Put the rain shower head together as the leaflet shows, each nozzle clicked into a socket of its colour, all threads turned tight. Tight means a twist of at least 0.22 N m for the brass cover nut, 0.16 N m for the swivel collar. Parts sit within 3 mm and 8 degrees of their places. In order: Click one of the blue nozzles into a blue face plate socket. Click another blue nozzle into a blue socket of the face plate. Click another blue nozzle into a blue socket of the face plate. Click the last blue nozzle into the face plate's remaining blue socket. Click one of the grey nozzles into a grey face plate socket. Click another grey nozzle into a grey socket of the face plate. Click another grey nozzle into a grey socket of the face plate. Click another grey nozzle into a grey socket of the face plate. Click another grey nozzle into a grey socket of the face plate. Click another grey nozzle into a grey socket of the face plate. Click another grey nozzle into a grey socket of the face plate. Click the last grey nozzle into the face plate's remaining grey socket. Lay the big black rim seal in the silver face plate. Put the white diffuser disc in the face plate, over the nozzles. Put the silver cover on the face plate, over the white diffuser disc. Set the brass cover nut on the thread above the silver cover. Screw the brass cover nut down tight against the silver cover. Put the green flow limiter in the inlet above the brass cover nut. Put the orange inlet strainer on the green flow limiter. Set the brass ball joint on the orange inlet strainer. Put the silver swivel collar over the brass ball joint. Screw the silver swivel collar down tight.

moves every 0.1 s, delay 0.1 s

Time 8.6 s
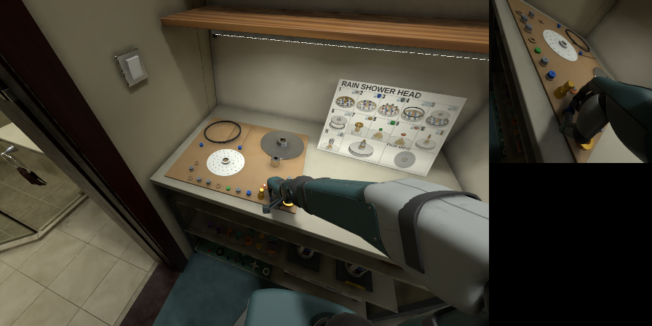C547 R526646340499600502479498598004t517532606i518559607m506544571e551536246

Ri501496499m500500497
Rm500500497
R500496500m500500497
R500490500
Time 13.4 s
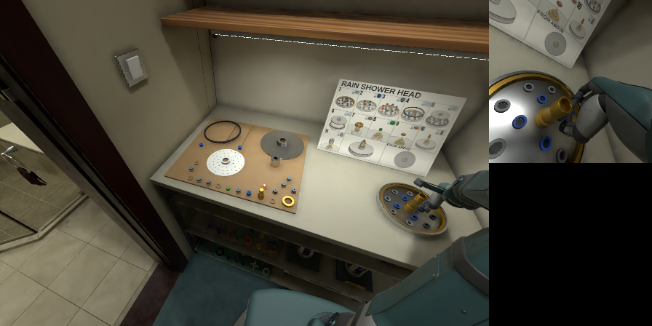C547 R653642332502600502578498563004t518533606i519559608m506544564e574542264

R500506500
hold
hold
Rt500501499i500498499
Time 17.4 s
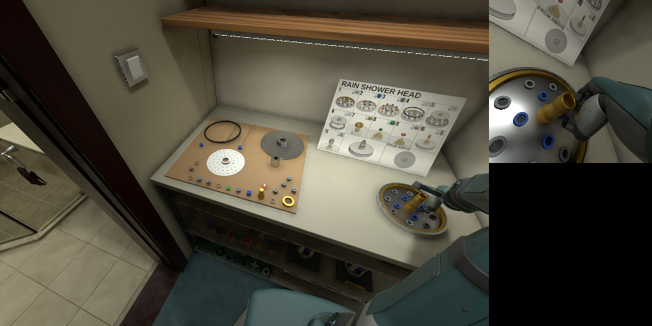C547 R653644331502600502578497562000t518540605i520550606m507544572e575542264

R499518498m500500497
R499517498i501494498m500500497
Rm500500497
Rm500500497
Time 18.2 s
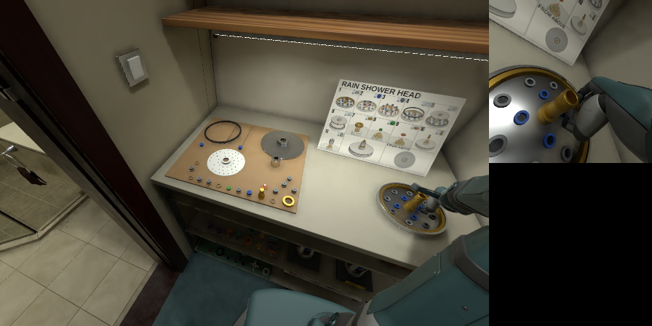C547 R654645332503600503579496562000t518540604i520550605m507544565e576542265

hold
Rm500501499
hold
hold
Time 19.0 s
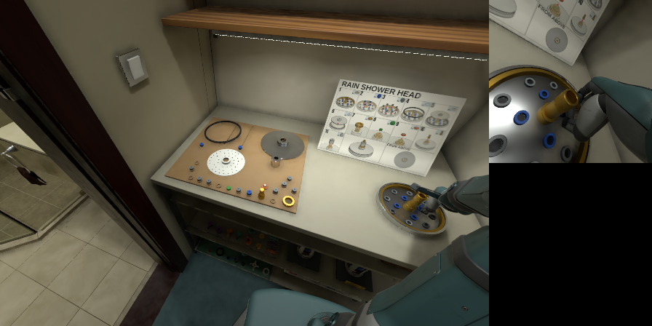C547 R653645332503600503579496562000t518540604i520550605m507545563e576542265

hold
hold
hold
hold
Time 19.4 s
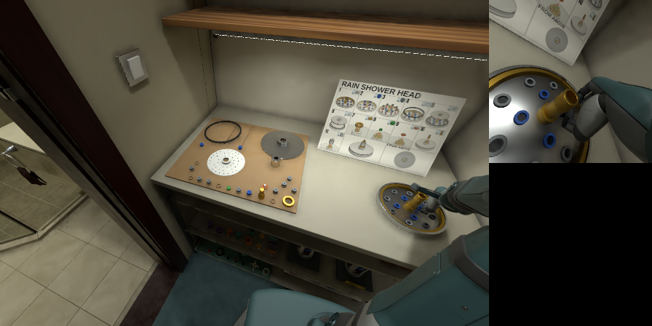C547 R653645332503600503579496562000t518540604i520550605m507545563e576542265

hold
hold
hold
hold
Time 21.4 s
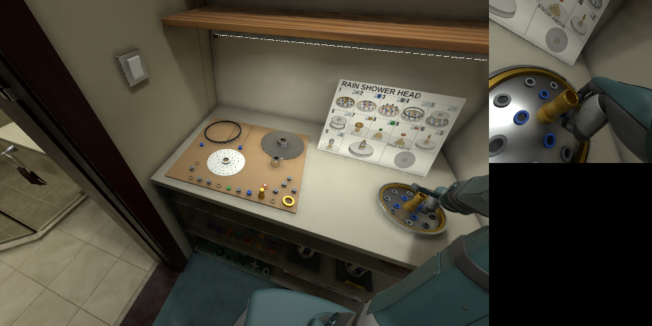C547 R653645332503600503579496562000t518540604i520550605m507545563e576542265

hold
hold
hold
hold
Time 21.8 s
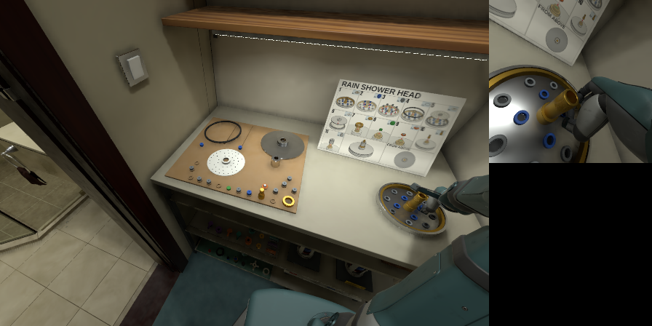C547 R653645332503600503579496562000t518540604i520550605m507545563e576542265

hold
R500508498t501506499i501495499
R500498498t501501500i500500501m500500502
R501479499t500493502i498510502m500498507
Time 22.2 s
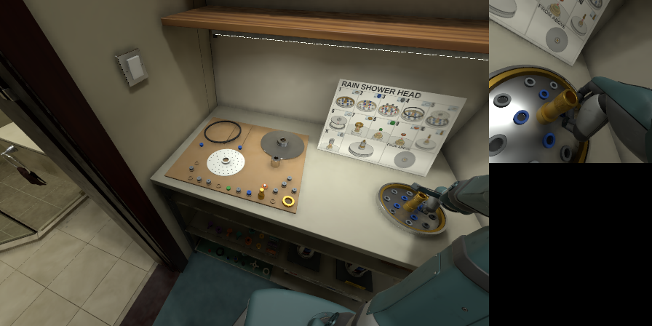C547 R653645331502600502579497562000t518540605i520550606m507545563e575542265

R499459500t499487502i497516501m500498509
R491451500500498499500m500499508
R481456502500497500500m499501506
R466471504500495501500t500497499
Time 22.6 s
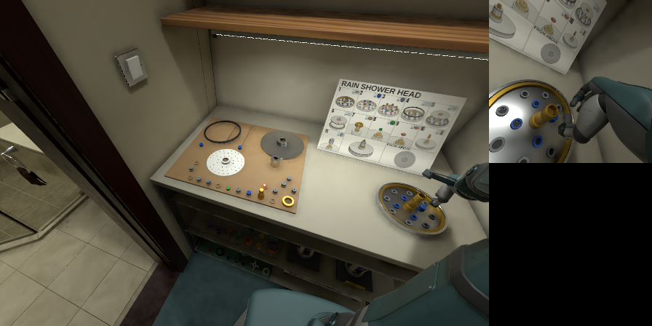C547 R649626331502600502577497564012t517528607i517566607m507543573e566538257

R453487506500493501500t500499499
R447496507500491501500
R446500508501491501500
R445503509501490501500
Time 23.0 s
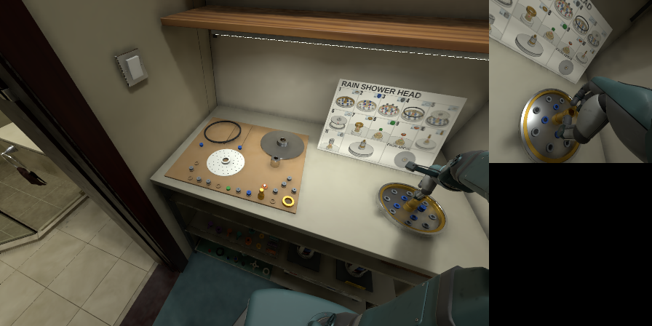C547 R628623333501600503569497572013t517527606i517567607m506544574e555536249

R445504509500489501500
R444504509500489501500
R444505508500488502500
R443505508500488502500
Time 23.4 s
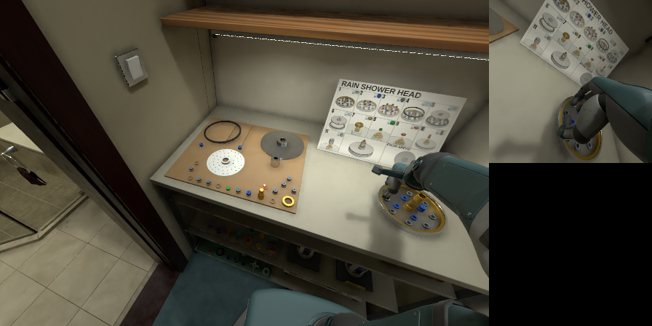C547 R608624336501600503558497582013t517527606i517567607m506544574e549536243

R443506509501487502500
R443506509501486501500
R444506509500486501500
R443506509500486502500
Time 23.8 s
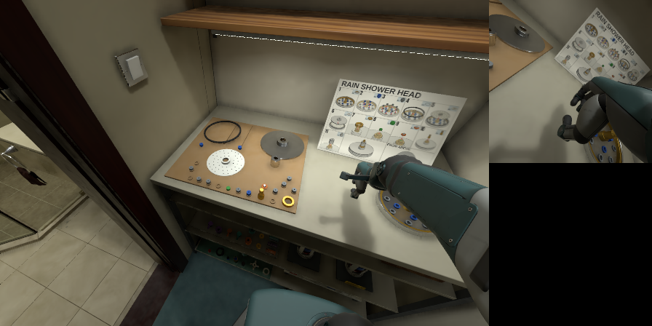C547 R582626339499600503538497592013t517527606i517567607m506544574e547537235

R442507509500485502500
R442506509500485502500
R442507508500485502500
R442507508500485502500
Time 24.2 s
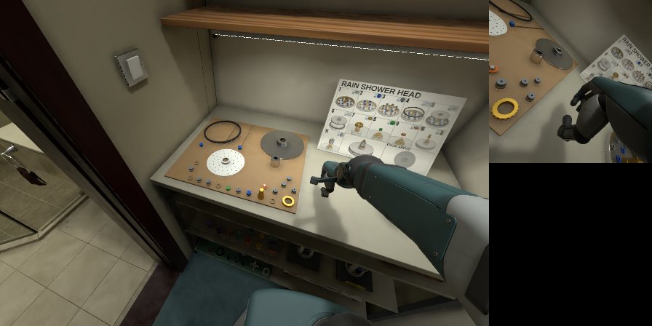C547 R562628342497600503520498598013t517527606i517567607m506544574e549537233

R441506508501485502500
R441506508500485502500
R441507507500485501500
R441507507500486501500
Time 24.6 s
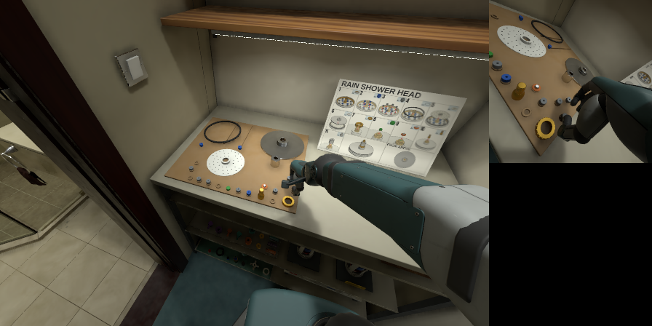C547 R536632345495600501495498600013t517527606i517567607m506544574e552536239

R442506507500487502500
R446505506500488502500
R454505505500490501500
R467507503500493501500
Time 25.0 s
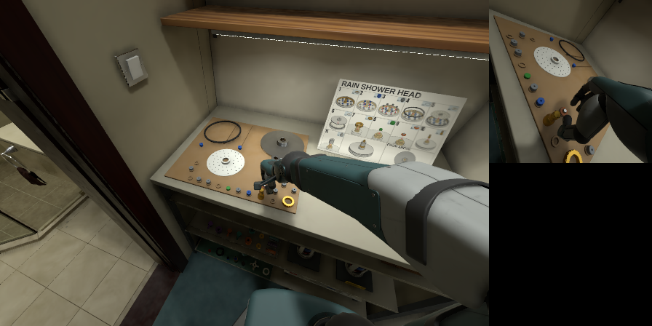C547 R515634348494600500478499598013t517527606i517567607m506544574e550536248

R480508502
R490505500501499501500
hold
hold
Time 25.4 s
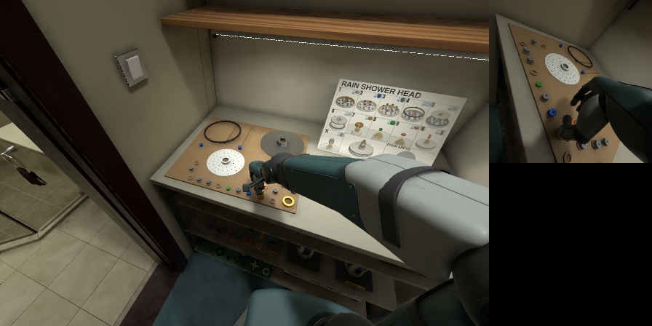C547 R510636348493600500475498597013t517527606i517567607m506544574e549536251

R499500500500500500500
hold
hold
hold
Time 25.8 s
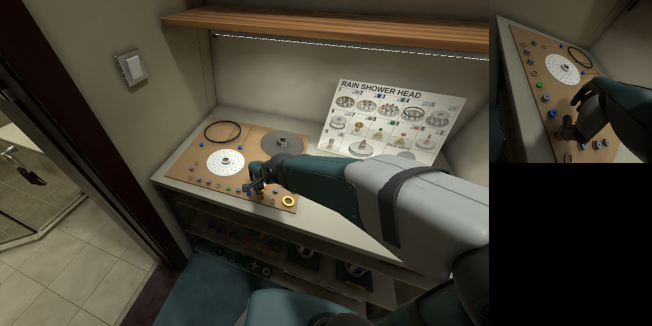C547 R510636348493600500475498597013t517527606i517567607m506544574e549536251

hold
hold
R496505499500499500500
R491511498500498500500
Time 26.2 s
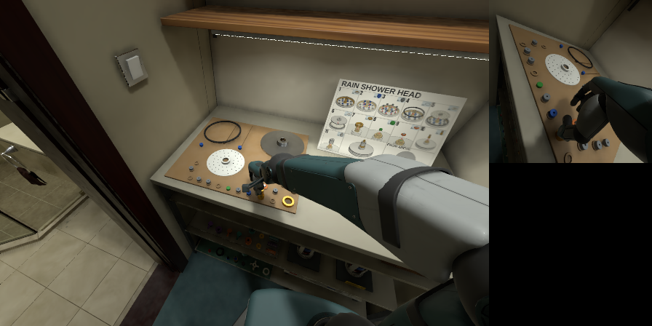C547 R509636348493600500475498597013t517527606i517567607m506544574e549536251

R489516497499497500500
R490519497500497500500
R495518498500498500500
R498514499
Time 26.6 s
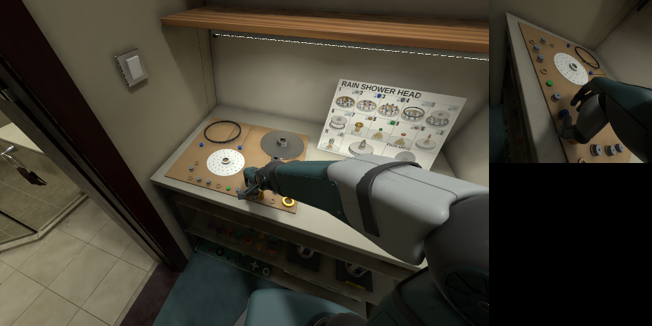C547 R506643347494600500471498596013t517527606i517567607m506544574e547537255

R499507500
hold
hold
hold
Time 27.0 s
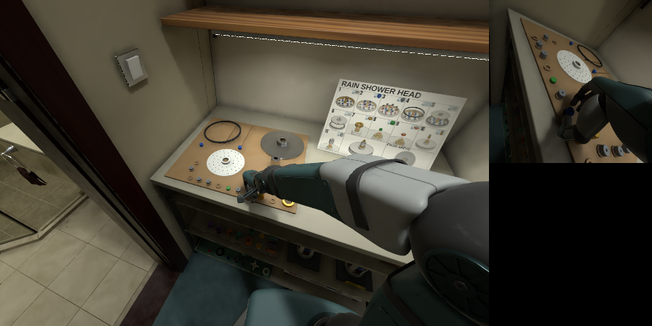C547 R505646347494600500471499596013t517527606i517567607m506544574e546537258

Rt501505500i501495500
hold
hold
Rt500502500i500495500
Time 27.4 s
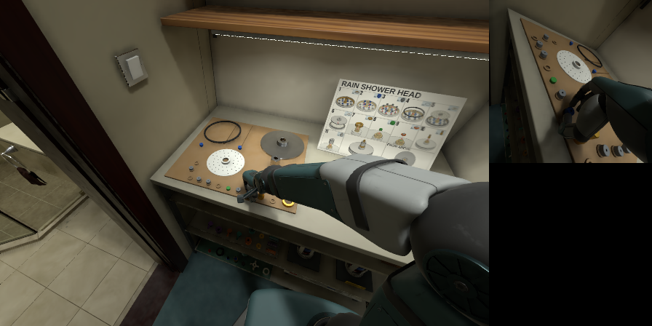C547 R505646347494600500471499596007t518531606i518563608m506544574e546537258

Ri500495500
Rt500499500i499500500
Rt500500499i500499499m500500499
Rt500502498i500498498m500500497
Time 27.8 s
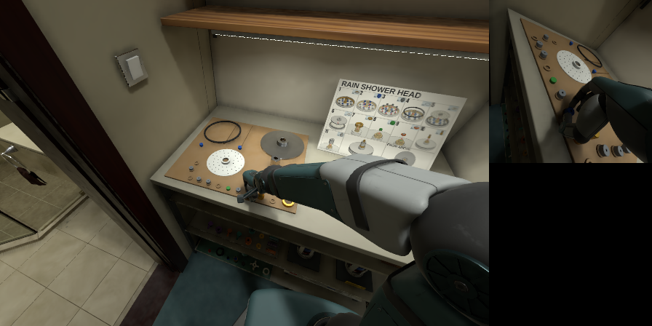C547 R505646347494600500471499596006t518531606i518561608m506544574e546537258

Rt500502499
Rt500503499i500496499m500500497
Rm500500497
Rm500500497
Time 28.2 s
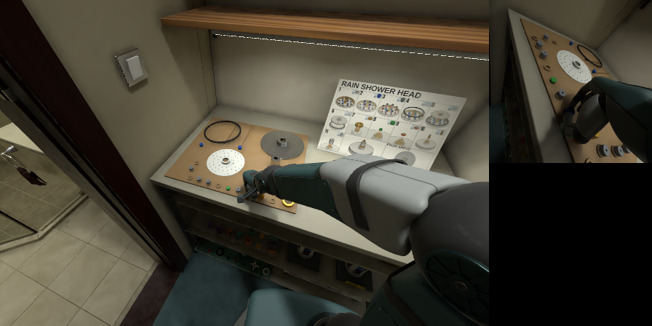C547 R505646347494600500471499596004t518532606i518560607m506544571e546537258

Rm500500497
R500497500m500500497
R500491500m500500497
R500485500
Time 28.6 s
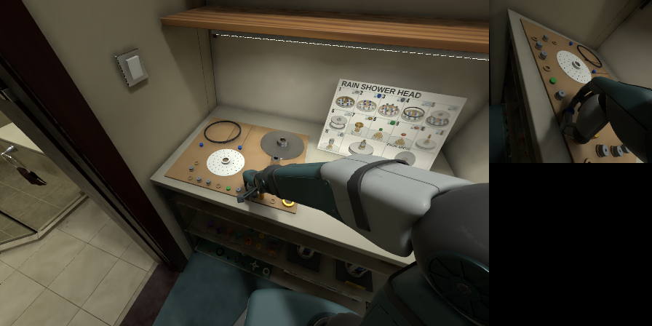C547 R505644347493600500471498596004t518533606i518560608m506544567e546537257

R501482500i501496499m500501498
R500473500
R500461500
R505453499500501500500
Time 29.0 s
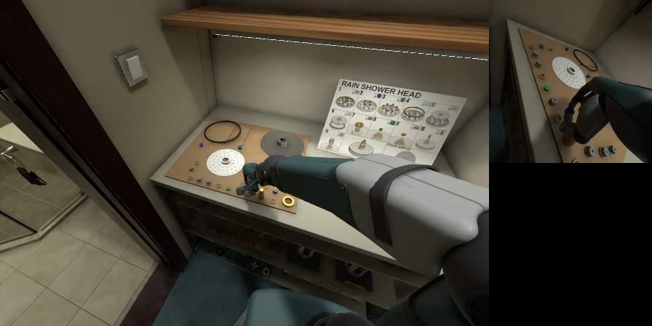C547 R505635347493600500471498596004t518533606i518560608m506545565e548537252

R515453499500504500500
R529464499500507500500
R543480499500511500500
R552492498500513500500
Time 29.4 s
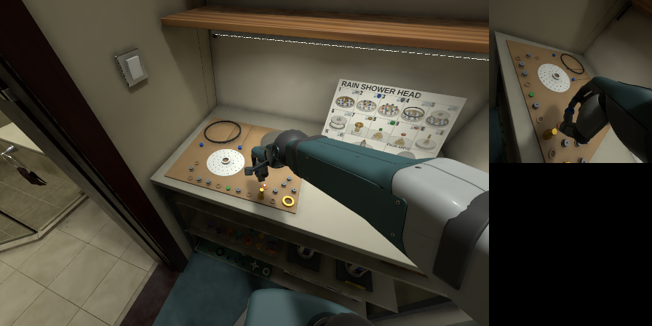C547 R514617346493600501478498598005t518533606i519559608m506545565e552536241

R556498498500514499500
R557500498499515499500
R558502498499516500500
R559501498500516499500
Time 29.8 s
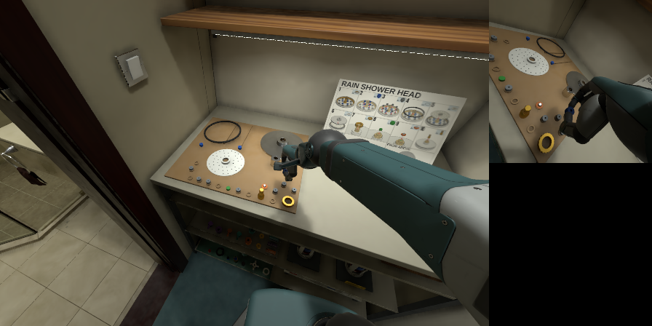C547 R536616345493600501499499600005t518533606i519559608m506545565e553537233

R559501497500516499500
R559501496500516499500
R559501495500516499500
R560501493500516499500
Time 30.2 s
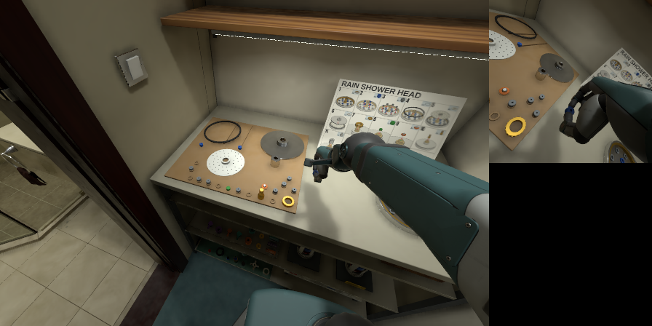C547 R560616344493600503523499597004t518533606i519559608m506545565e549538230

R559501491500516499500
R559501489500516499500
R558500488500516499500
R558501487500515499500
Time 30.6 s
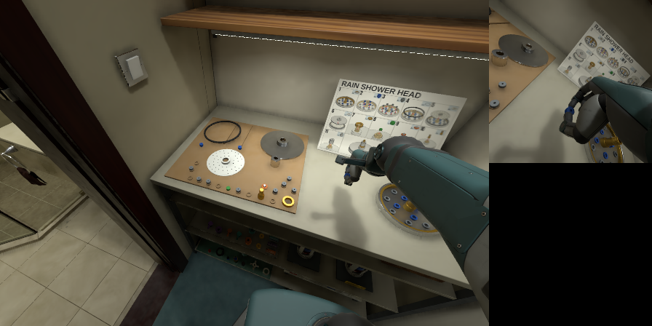C547 R586616340494600505547499588004t518533606i519559608m506545565e546537233

R558501485500515499500
R558501484500515499500
R557501482500515499500
R557501482500514499500
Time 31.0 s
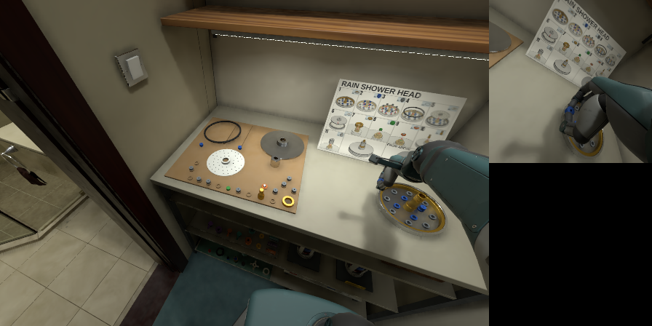C547 R606616335495600506563499577004t518533606i519559608m506545565e546537237

R556501482500513499500
R556502482500513499500
R556505481500512499500
R549516483500510499500
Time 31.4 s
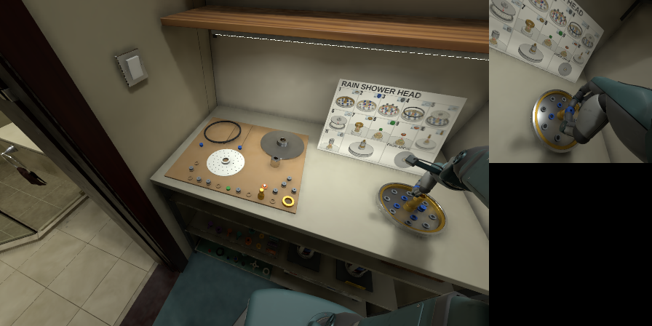C547 R629616329497600506577498564004t518533606i519559608m506545565e550536244

R537532487500508499500
R523542491500505499500
R511544495
R504537497
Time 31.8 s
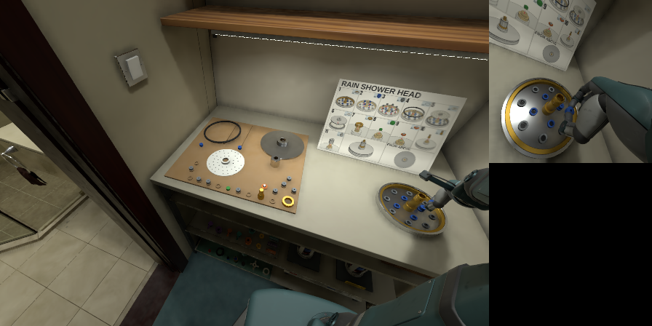C547 R642630324498600507583498556004t518533606i519559608m506545565e559537252

R501526499
R500515499
hold
Rt501502499i500496498
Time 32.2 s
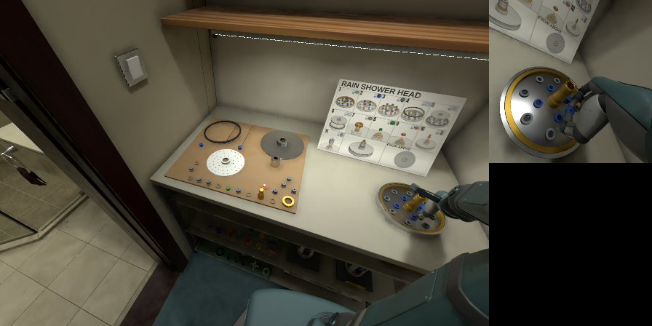C547 R642640324498600507583498556004t518533606i519559608m506545565e564538256

R500500500
hold
hold
hold
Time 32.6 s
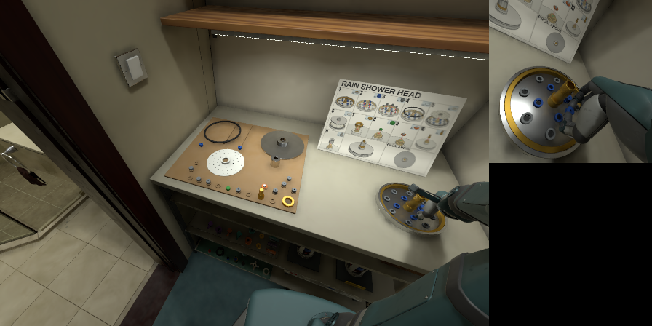C547 R642640324498600507583498556005t518533607i518559608m506545565e565538256

hold
hold
hold
hold
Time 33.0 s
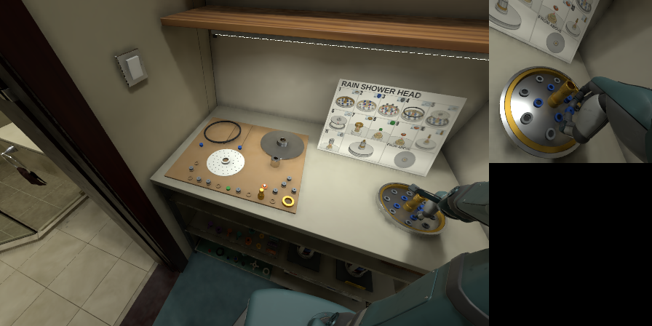C547 R642640324498600507583498556005t518533607i518559608m506545565e565538256

hold
hold
R499505501
R497510501
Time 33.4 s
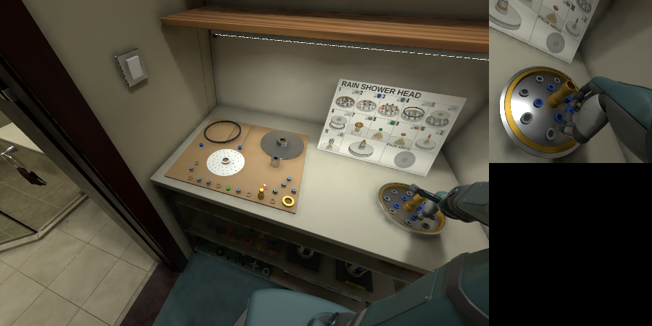C547 R642640324498600507583497556005t518533607i518559608m506545565e565538256

R498511501500500500500
R499510500
R500506500
hold
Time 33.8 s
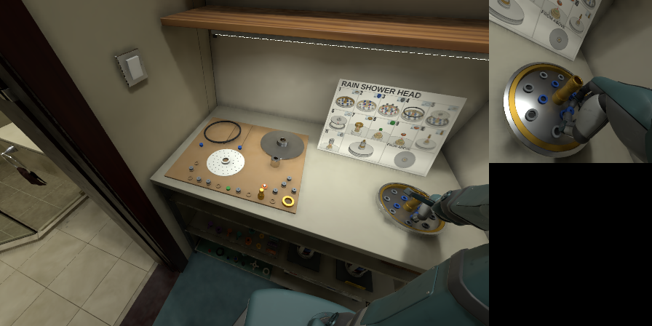C547 R641644324498600507583498556005t518533607i518559608m506545565e566539258

hold
Rt500502499i500497499
Rt500501500i500499500
Rt500499500i500501500
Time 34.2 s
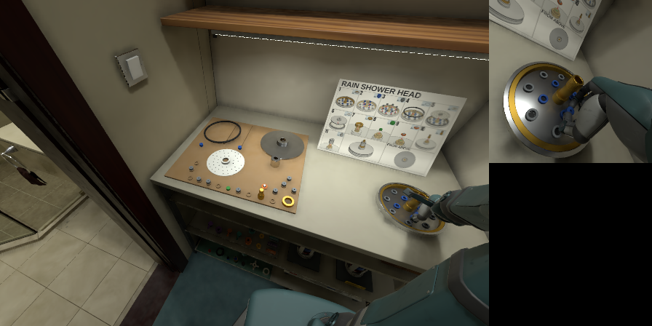C547 R641644324498600507583498556005t518532607i518559608m506545565e567539258

Rt500496501i500503500
Rt500496499i500504499
hold
Rt500500499i500503500m500499504
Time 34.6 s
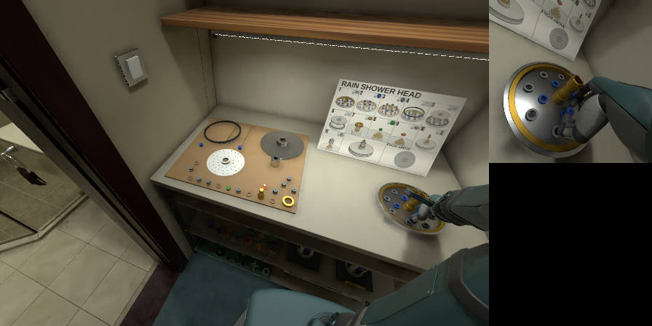C547 R641644324498600507583498556010t518529607i518563608m506545565e567539258

Rm500500506
Rt499501500m500499507
R500497500m500500505
R500494500m500500503
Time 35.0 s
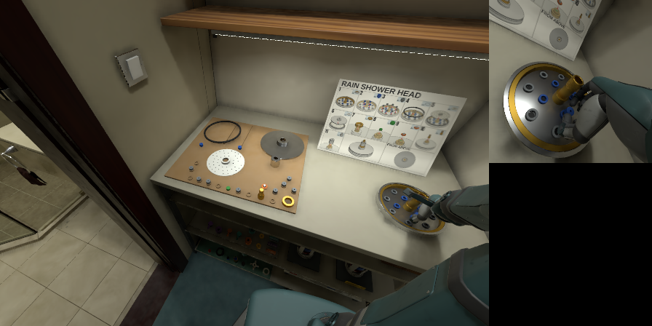C547 R641644324498600507583498556010t518529606i518565608m506544572e566539258

R500492500m500500502
R501494499
R501497499
hold
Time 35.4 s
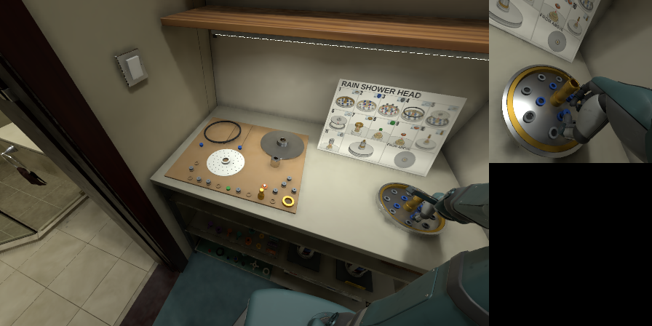C547 R642642324498600507583497556010t517529606i518565608m506544574e565538257

hold
Rt500505500i500495500
hold
Ri500495500
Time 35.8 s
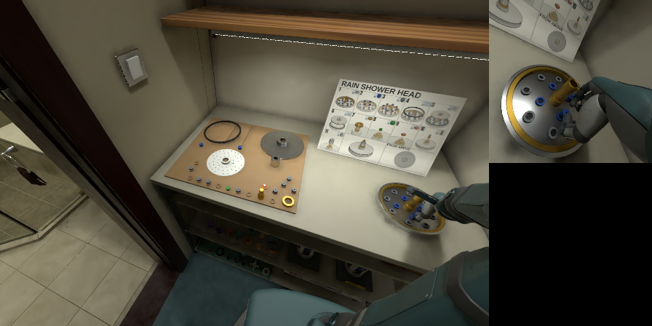C547 R642641324498600507583498556007t517531606i518563608m506544574e565538257

Ri500495500
Ri500495500
Rt500501500i501495500
Rt500502500i501494499
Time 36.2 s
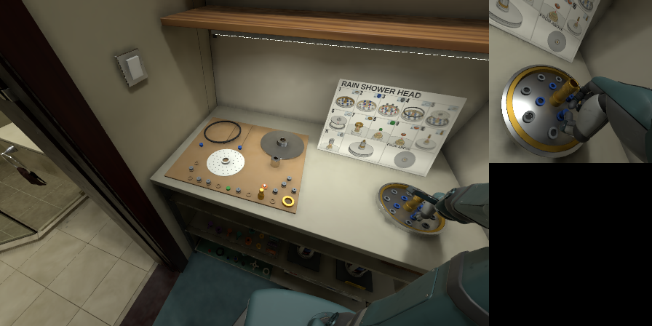C547 R642641324498600507583498556000t517535606i518556608m506544574e565538257

Rt500503500i501495499
Rt500503500
Rt500503500i500498500
Rt500503500
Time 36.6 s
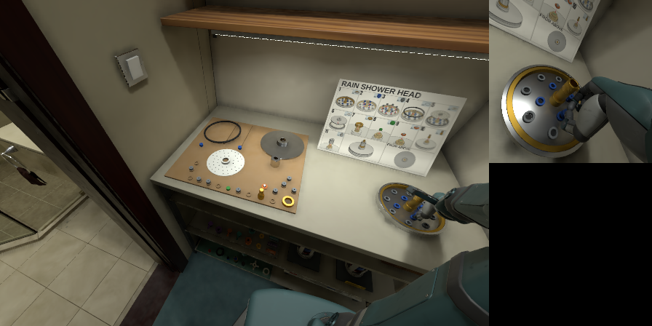C547 R642641324498600507583498556000t517537606i519552607m506544574e565538257

R500503500t500504500
R500505500t500505500
R500507500t500501499i500498499
R500507500t501501498i501497498m500500498
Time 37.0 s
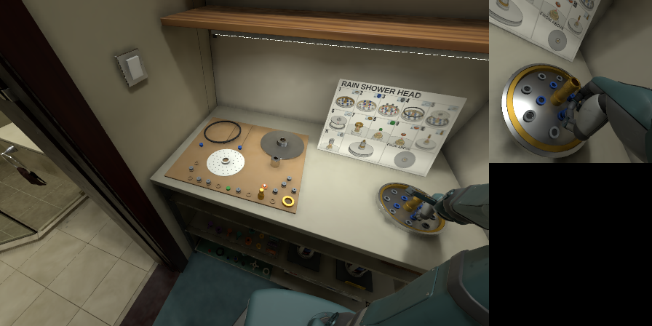C547 R642643324498600507583497556000t517541606i519552608m506544574e566538257

R499510499t501503497i501494497m500500497
R499513499t501506497i501493497m500500497
R499516498m500500497
R499519498t501507498m500500497
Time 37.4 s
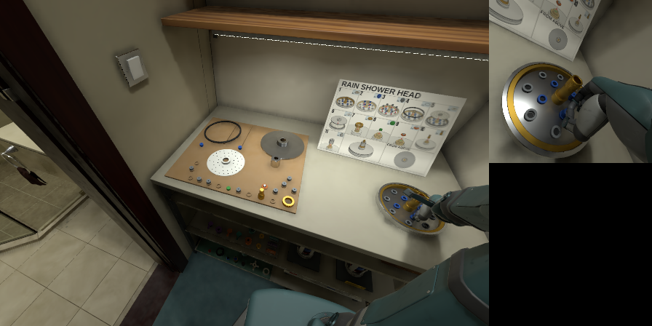C547 R642645325499600508583496556000t518540604i520550605m506544570e567539258

R499519498m500500497
Rm500500497
Rm500500497
Rm500500497
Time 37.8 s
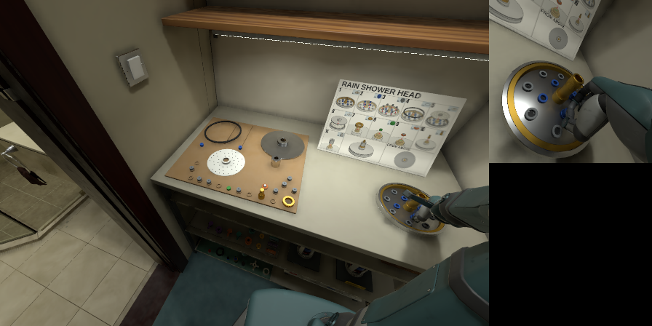C547 R642645324500600508583496556000t518540604i520550605m506544567e568539259

R499514498t501507499
R499508499t500502500i500499500m500500501
R499498499t500494503i499509502m500498504
R498479499t500488502i498516502m500500507
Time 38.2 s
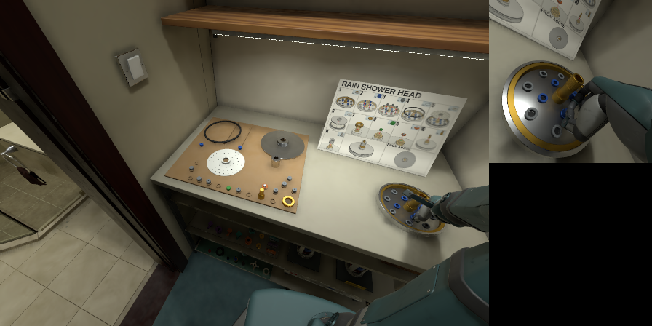C547 R642645324499600507583497556000t518540604i520551605m506544566e567539258

R495460501500499499500t500487502m500501505
R482458506500495499500m500501504
R469468512499491499500m500500503
R458482516498487499500
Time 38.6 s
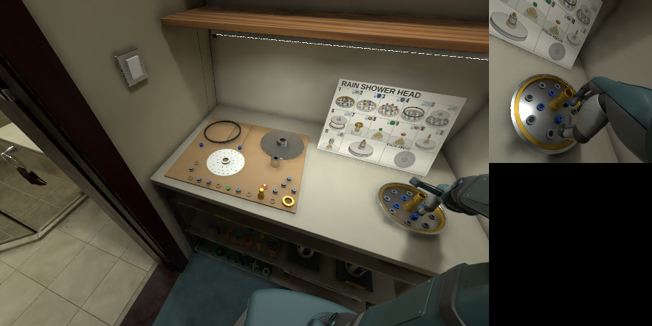C547 R634629326499600506579497562013t518527607i518566607m506543573e556537250

R452494518498485499500
R450500520498484499500
R449501522498483499500
R449501524498482498500
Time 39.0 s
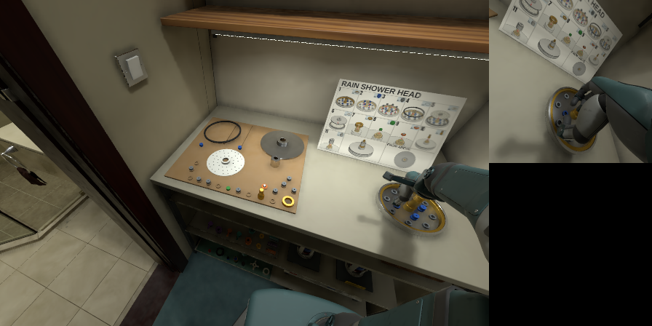C547 R617628332501600503565497576013t518527607i518567607m506543574e551536246

R449502525499482498500
R450502527499482499500
R450502528499483499500
R450502530499482499500
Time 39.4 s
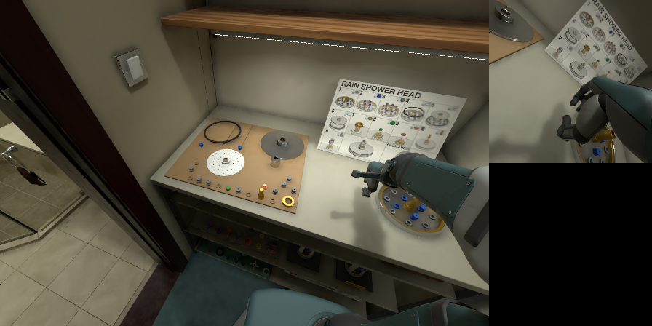C547 R597628342504600501542498591013t518527607i518567607m506543574e550536244

R450502530499482498500
R451503531500483498500
R452503532500484498500
R452503532500484498500
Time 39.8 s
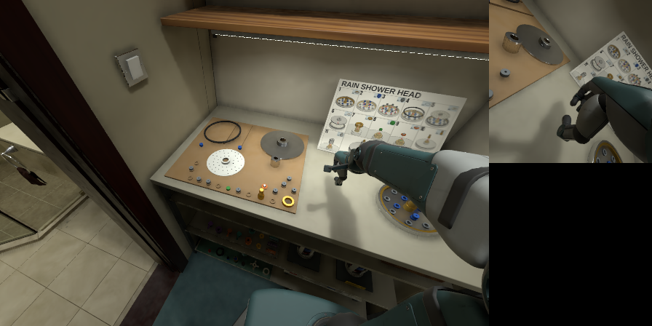C547 R578629354507600501518498598013t518527607i518567607m506543574e552536248

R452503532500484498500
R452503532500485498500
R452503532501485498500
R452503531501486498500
